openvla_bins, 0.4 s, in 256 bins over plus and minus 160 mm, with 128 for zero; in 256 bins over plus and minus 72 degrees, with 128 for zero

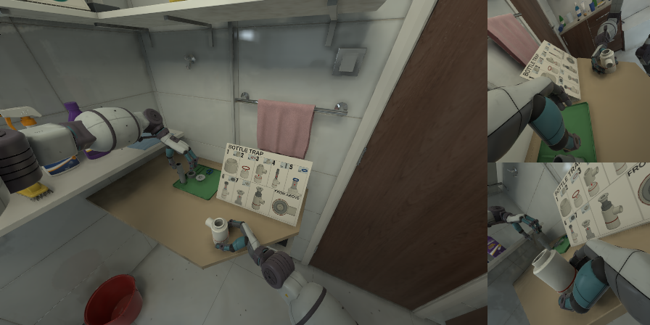R -90 304 671, -94 19 27, 12 -56 82, 58, tips 20 19 153, 30 96 155, 6 98 155. L -303 20 812, 0 83 56, -99 -6 8, 70, tips 22 -13 153, 34 -103 155, 9 -103 154. Base. Camera 660, 0 -82 -57

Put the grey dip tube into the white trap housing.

128 128 128 128 128 128 93 128 128 128 128 128 128 128 128 128 92 102 169 129 94 104 150 128 128 128 128 128 128 128 128 128 128 128 128
